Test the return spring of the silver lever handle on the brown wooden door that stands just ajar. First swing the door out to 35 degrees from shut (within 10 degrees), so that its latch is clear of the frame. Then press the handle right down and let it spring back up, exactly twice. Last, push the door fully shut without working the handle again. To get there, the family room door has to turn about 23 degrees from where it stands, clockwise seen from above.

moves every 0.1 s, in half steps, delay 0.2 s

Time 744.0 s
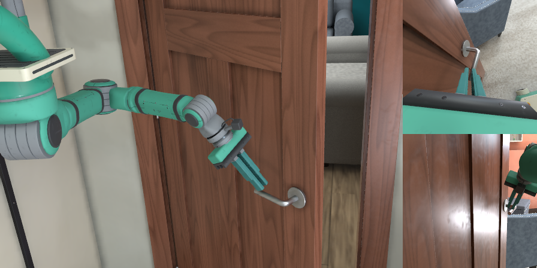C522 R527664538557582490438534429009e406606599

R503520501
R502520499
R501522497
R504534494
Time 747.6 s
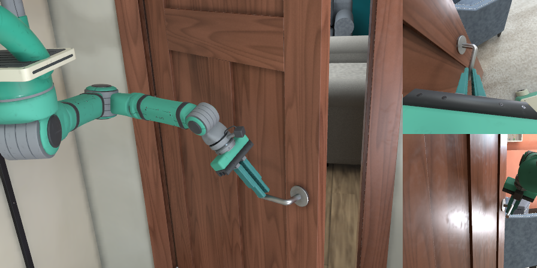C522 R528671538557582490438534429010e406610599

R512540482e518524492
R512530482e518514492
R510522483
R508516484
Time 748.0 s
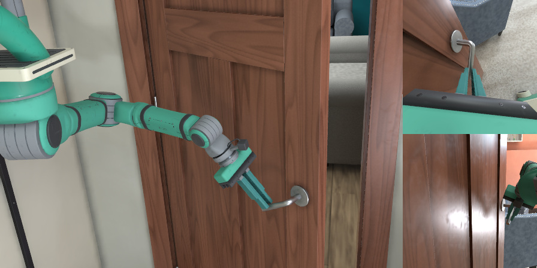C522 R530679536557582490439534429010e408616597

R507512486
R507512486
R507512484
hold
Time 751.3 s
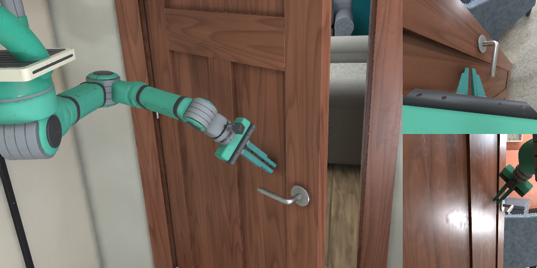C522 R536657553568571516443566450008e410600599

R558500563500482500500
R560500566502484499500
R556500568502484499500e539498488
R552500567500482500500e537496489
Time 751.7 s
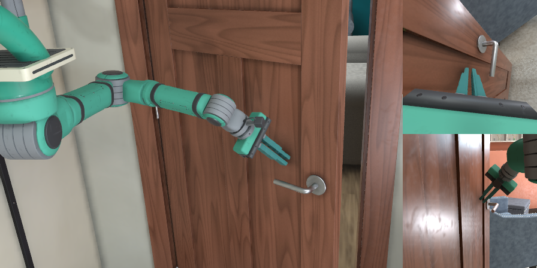C522 R549657565566571524450566444009e418600597

R549498566499484498500e536500487
R544498566501484497500e532502489
R539498564502484499500e531500487
R536500561502486499500e531500487
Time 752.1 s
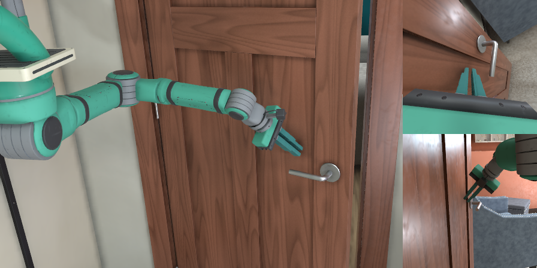C522 R561657580563571532457566438009e427600594

R533500560502486499500
R530500557500488500500
R527498556500488500500
R524498553502488499500
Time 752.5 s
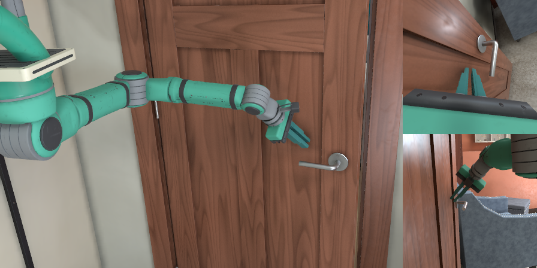C522 R569657594559571539464566434009e434600592

R522498549502490499500e525496488
R519498546499490498500e523494488
R518498544499490498500
R517500541502490499500
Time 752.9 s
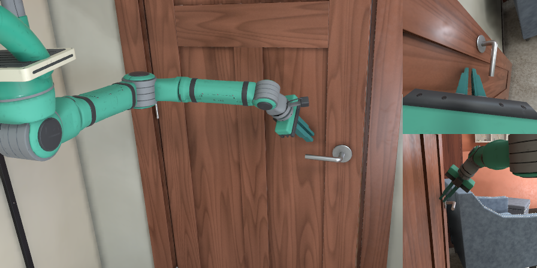C522 R575658606555571544470566431009e440600589

R513500538502492499500
R512500534500494500500
R509500533500494500500
R510500529502494499500
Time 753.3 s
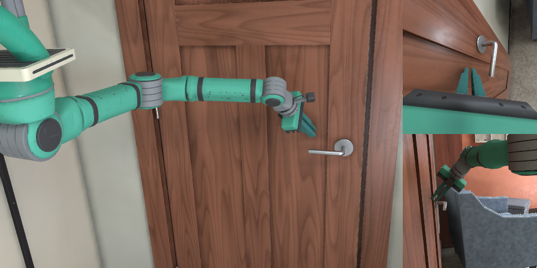C522 R579657615552571548475566429009e445600586

R509498527502494499500
R507498521500494500500
R505498517500496500500
R503498512
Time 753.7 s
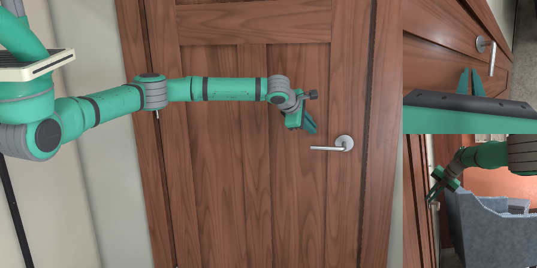C522 R581657622550571550478566428009e449601584

hold
hold
R494494481e493488505
R487484458500500500540
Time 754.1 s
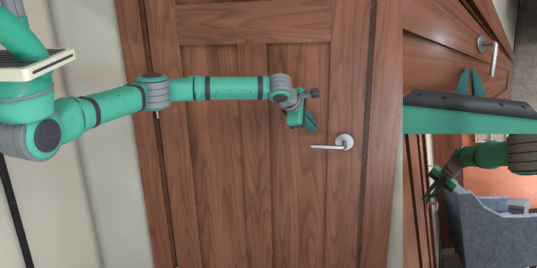C522 R582657624549571551479566428009e450601583

R472468438500500500540
R461456427500500500540
R451446429500500500540e463464522
R449442434498500501532e465458521
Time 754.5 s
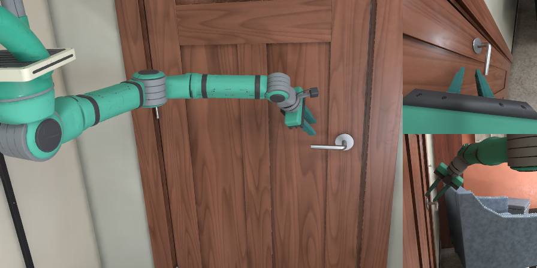C522 R578654615549571551480566428048e447598585

R457452448
R470466465
R484484483
hold
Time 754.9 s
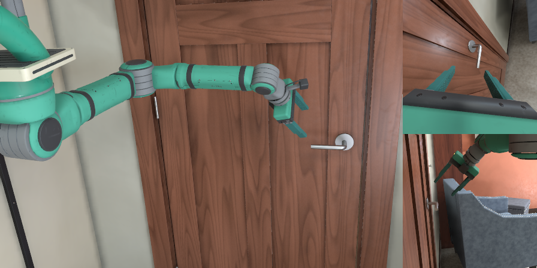C522 R568642602550570551480566428090e439591590

R499500498
hold
hold
hold
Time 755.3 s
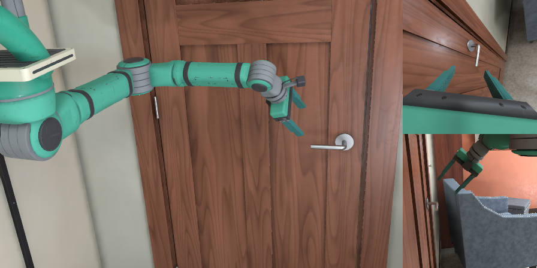C522 R566640599549571551480566428090e438589590

hold
hold
hold
hold
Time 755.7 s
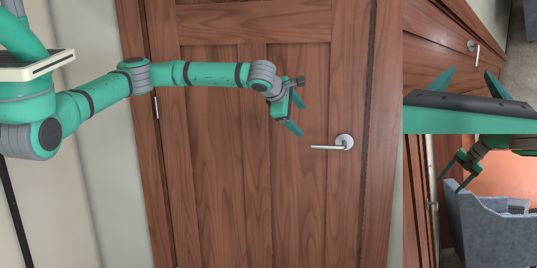C522 R566640599549571551480566428090e438589590

hold
hold
hold
hold
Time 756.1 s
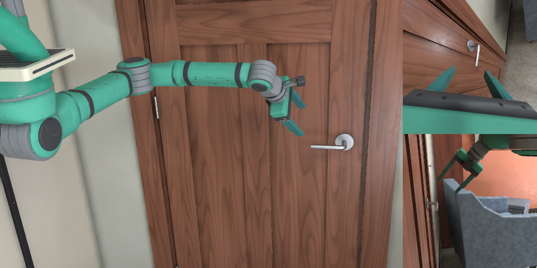C522 R566640599549571551480566428090e438589590

done
